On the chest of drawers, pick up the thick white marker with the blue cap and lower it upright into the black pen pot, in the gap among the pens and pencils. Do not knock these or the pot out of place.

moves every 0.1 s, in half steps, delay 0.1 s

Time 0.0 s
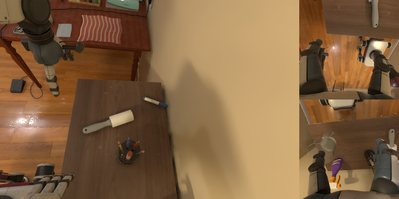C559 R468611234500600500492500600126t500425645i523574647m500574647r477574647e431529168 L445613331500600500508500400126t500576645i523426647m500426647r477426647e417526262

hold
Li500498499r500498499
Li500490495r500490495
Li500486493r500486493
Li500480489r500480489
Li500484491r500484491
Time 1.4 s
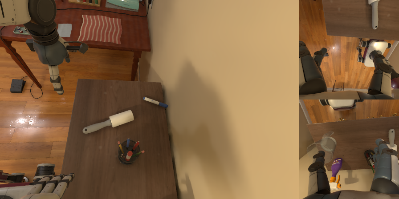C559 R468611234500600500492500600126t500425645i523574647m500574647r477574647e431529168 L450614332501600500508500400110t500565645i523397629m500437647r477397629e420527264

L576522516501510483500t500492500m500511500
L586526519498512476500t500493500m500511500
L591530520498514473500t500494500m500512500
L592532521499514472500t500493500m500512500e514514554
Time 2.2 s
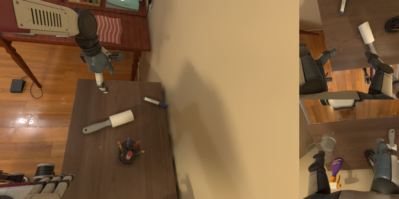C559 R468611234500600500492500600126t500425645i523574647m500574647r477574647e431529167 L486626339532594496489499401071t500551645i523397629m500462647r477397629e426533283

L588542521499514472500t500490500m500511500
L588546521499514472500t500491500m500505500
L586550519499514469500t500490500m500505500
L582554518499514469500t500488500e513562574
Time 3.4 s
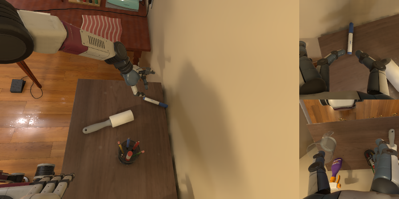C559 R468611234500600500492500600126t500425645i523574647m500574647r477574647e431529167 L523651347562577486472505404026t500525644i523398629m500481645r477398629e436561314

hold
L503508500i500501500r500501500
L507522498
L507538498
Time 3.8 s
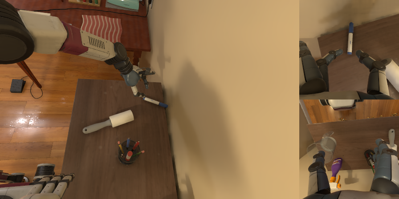C559 R468611234500600500492500600126t500425645i523574647m500574647r477574647e431529167 L524652347563577486472505404032t500526645i523399630m500476646r477399630e436561314

L508550499i500496496r500496496
L508552499i500496496r500496496
L506546499i500496496r500496496
L501534498i500496496r500496496
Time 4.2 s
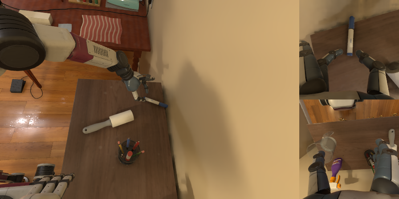C559 R468611234500600500492500600126t500425645i523574647m500574647r477574647e431529167 L526663347562577486472505404032t500526645i523401632m500476646r477401632e439570317

L500522500i500496496r500496496
L500512500i500496496r500496496
hold
hold
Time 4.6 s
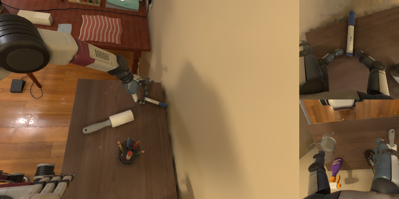C559 R468611234500600500492500600126t500425645i523574647m500574647r477574647e431529167 L525666346563577485472505404032t500526645i523401633m500476646r477401633e439572318

L500500500t500495500m500505500
L500498500i500496496r500496496
Lt500495500
Lt500495500m500505500
Lt500495500m500505500
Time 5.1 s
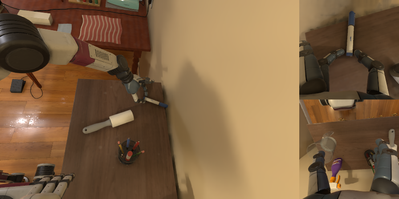C559 R468611234500600500492500600126t500425645i523574647m500574647r477574647e431529167 L525666346563577486472505404023t500521645i523402633m500481646r477402633e439572317

Lt500495500
Lt500495500m500505500
Lt500495500m500505500
Lt500495500m500505500
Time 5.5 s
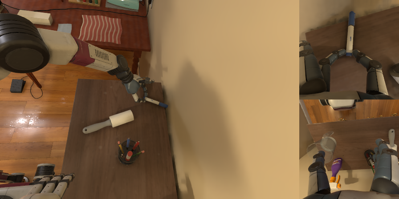C559 R468611234500600500492500600126t500425645i523574647m500574647r477574647e431529167 L525666346563577486472505404013t500516645i523402633m500485647r477402633e439572317

Lt500496498i500496496m500506497r500496496
Lt500490495i500499499m500517492r500499499
Lt500483492i500502501m500526486r500502501
Lt500482491i500504503m500527485r500504503
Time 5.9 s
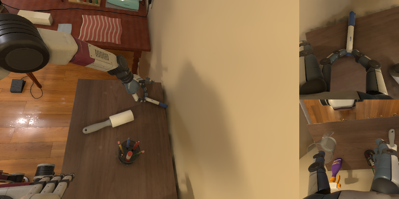C559 R468611234500600500492500600126t500425645i523574647m500574647r477574647e431529167 L525666346563577486472505404010t500515645i523403634m500487646r477403634e439572317

Li500505504m500527486r500505504
L499496502i500503502r500503502
L493482499i500502501r500502501
L487464497
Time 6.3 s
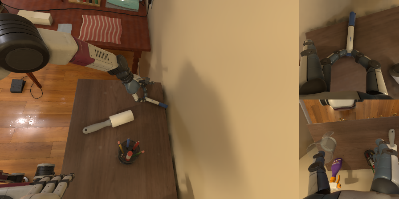C559 R468611234500600500492500600126t500425645i523574647m500574647r477574647e431529167 L525665346563577486472505404008t500514644i523409639m500488646r477409639e439572317

L481442492496496502500i500503502r500503502e487446485
L480426487492492504500i500505503r500505503e489438471
L485422480485484509500
L488428476479478514500
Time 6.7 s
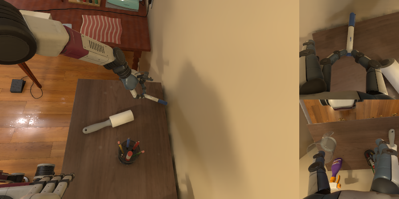C559 R468611234500600500492500600126t500425645i523574647m500574647r477574647e431529168 L522652345562577485476501403008t500514644i523414641m500488646r477414641e435557312

L490442474476474517500
L494450475476474517500i500502501r500502501
L495452474478474516500
L497450475478474516500
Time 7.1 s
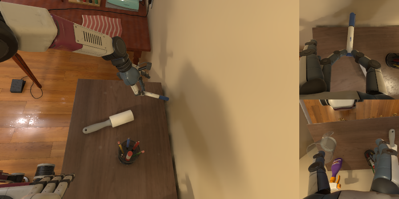C559 R468612234500600500492500600126t500425645i523574647m500574647r477574647e431529168 L519640339556581483496482402008t500514644i523416643m500488646r477416643e436550302

L497452475476474514500
L497454475476474514500i500502501r500502501
L497454472478474516500
L498454470478474516500e505492468
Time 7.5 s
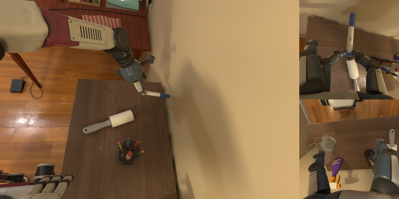C559 R468611234500600500492500600126t500425645i523574647m500574647r477574647e431529168 L518630334551584480515468406008t500514644i523417643m500488646r477417643e436547297

L498454470476474514500e504494472
L499454472475474516500
L499452472476474514500
L497456472478474516500
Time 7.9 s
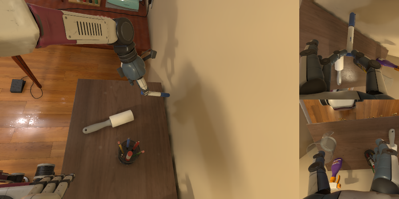C559 R468611234500600500492500600126t500425645i523574647m500574647r477574647e431529167 L518619327545586474540455420008t500514644i523418644m500488646r477418644e436544290

L499458469478474516500
L499462469476474514500
L498462470476474514500
L496462469476474514500
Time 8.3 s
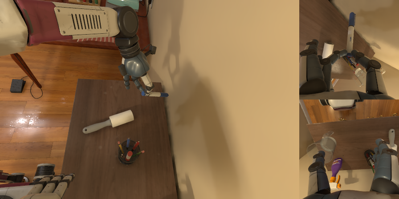C559 R468611234500600500492500600126t500425645i523574647m500574647r477574647e431529167 L517610320541585468560448439008t500514644i523418644m500488646r477418644e435542287

L497464468476474514500
L499466469476474514500
L499466469476474514500
L496468469476474514500
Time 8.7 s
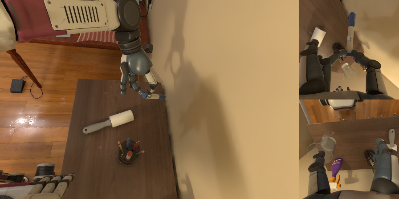C559 R468611234500600500492500600126t500425645i523574647m500574647r477574647e431529167 L517602313539584462576447462008t500514644i523418644m500488646r477418644e434541284

L496470469476474517500
L496472469475476516500
L498476470476474514500
L496478469476474514500
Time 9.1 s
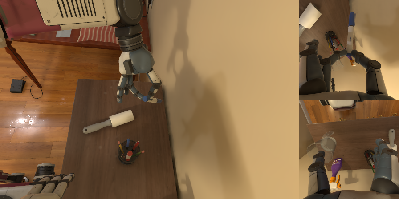C559 R468611234500600500492500600126t500425645i523574647m500574647r477574647e431529168 L516597307538581455586451484008t500514644i523418644m500488646r477418644e433539283

L496480469476474514500e496494482
L496482469478474516500
L495484471478474516500
L495484471476474514500
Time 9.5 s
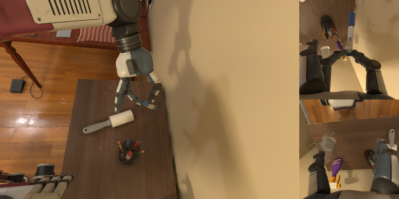C559 R468611234500600500492500600126t500425645i523574647m500574647r477574647e431529168 L515592300538577449592462512008t500514644i523418644m500488646r477418644e431537279

L494488472476474514500
L494492472476474514500
L494494472478474516500
L494494472478476516500
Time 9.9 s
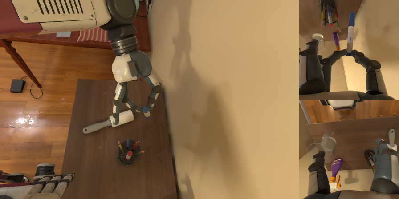C559 R468611234500600500492500600126t500425645i523574647m500574647r477574647e431529168 L514589294541571444590477536008t500514644i523418644m500488646r477418644e429534275

L492496471476476514500
L489498469476474514500
L484502462479476514500
L482504455484482510500e485488458
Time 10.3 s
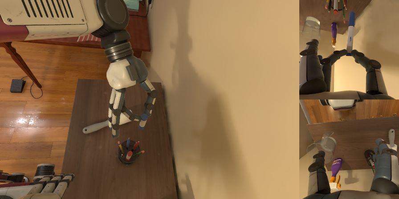C559 R468611234500600500492500600126t500425645i523574647m500574647r477574647e431529168 L512589287545566440583494556008t500514644i523418644m500488646r477418644e426531271

L484506459489488507500
L488506470
L492504484
hold
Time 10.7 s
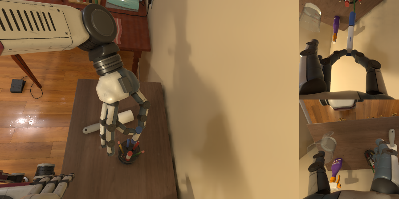C559 R468611234500600500492500600126t500425645i523574647m500574647r477574647e431529168 L508590279547564439578502562008t500514644i523418644m500488646r477418644e423530264

hold
hold
L499514502
L498528503500498500500
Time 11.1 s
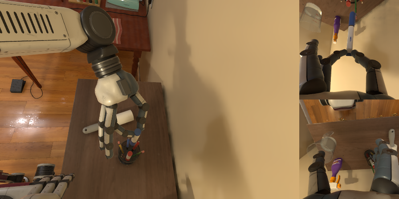C559 R468611234500600500492500600126t500425645i523574647m500574647r477574647e431529167 L508590279547564439579501562008t500514644i523418644m500488646r477418644e423530264

L499546502498496499500
L499558502
L499566502501498498500e520516500
L500570500e524520498
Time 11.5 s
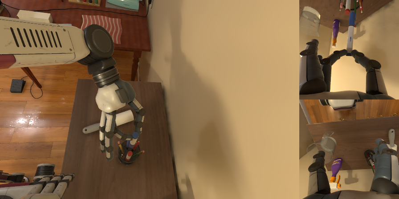C559 R468611234500600500492500600126t500425645i523574647m500574647r477574647e431529167 L508603279548564440577501563008t500514644i523418644m500488646r477418644e427532265

L500574497e525522504
L498574496e527524508
L498574496e527526508
L500572497e527528511
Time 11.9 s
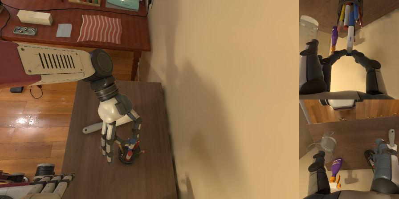C559 R468611234500600500492500600126t500425645i523574647m500574647r477574647e431529168 L508618279549564440577501563008t500514644i523418644m500488646r477418644e432537267

L498566499e526528513
L500558500e521524512
L500548500e519522508
L500538500
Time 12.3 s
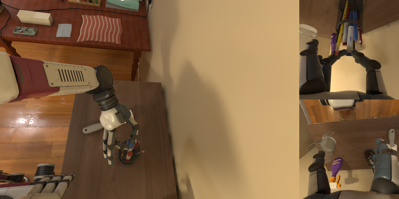C559 R468611234500600500492500600126t500425645i523574647m500574647r477574647e431529167 L508631278549564440577501563008t500514644i523418644m500488646r477418644e437543269

L500528500
L500522500
L500514500
L498508499
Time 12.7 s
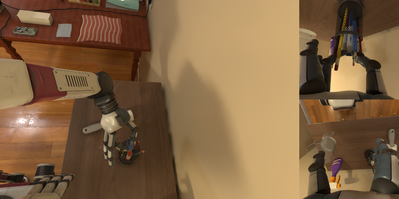C559 R468611234500600500492500600126t500425645i523574647m500574647r477574647e431529168 L508636278549564440577501563008t500514644i523418644m500488646r477418644e439545271

L498504499
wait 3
Lt500491496m500514494
Lt500501500m500501500
Lt500502500m500499500
Lt500503500m500498500
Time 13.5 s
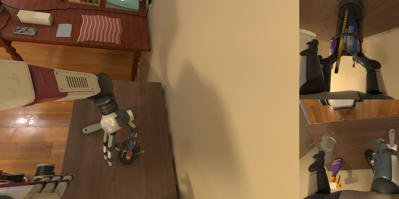C559 R468611234500600500492500600126t500425645i523574647m500574647r477574647e431529168 L508637278549564440577501563012t500516644i523418644m500486646r477418644e439546271

Lm500498500
hold
hold
Lt500501500i500490494m500498500r500490494
L500496500t500502500i500485490r500485490
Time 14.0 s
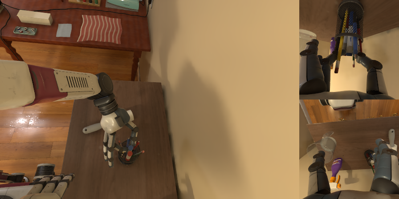C559 R468611234500600500492500600126t500425645i523574647m500574647r477574647e431529168 L508637278549564440577501563015t500517644i523418644m500485646r477418644e439546270

L500486500i500484489m500498500r500484489
L500472500i500488491r500488491
L500458500i500492494r500492494e485482486
L500438500i500495496r500495496e477474484
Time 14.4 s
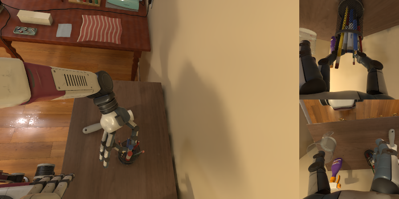C559 R468611234500600500492500600126t500425645i523574647m500574647r477574647e431529168 L508633278549564440577501564019t500519644i523402633m500483646r477402633e437543269

L499420502e468466485
L494408508i500499499r500499499e464462487
L488404516e461460492
L483418522i500498498r500498498e464466500
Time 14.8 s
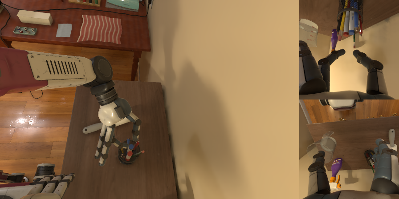C559 R468611234500600500492500600126t500425645i523574647m500574647r477574647e431529168 L507615279549564440577500564019t500519644i523399631m500482647r477399631e429535266

L479444527
L484470523
L491488511
hold
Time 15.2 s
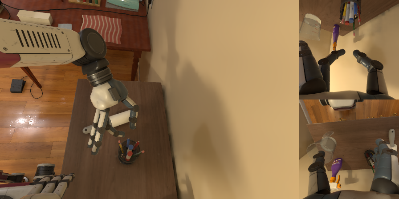C559 R468611234500600500492500600126t500425645i523574647m500574647r477574647e431529168 L503604284549564440577501564019t500519644i523399631m500482647r477399631e426531268

hold
hold
hold
hold
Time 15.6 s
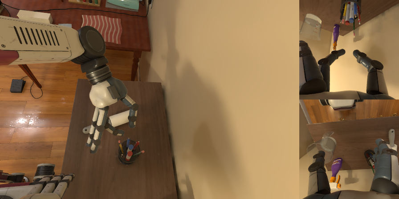C559 R468611234500600500492500600126t500425645i523574647m500574647r477574647e431529168 L503604284549564440577501563019t500519644i523399631m500482647r477399631e426531268

hold
hold
hold
hold
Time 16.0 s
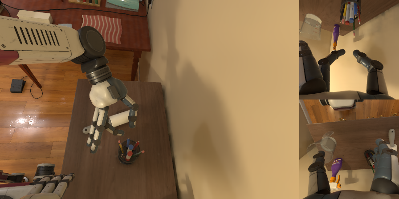C559 R468611234500600500492500600126t500425645i523574647m500574647r477574647e431529168 L503604284549564440577501563019t500519644i523399631m500482647r477399631e426531268

done
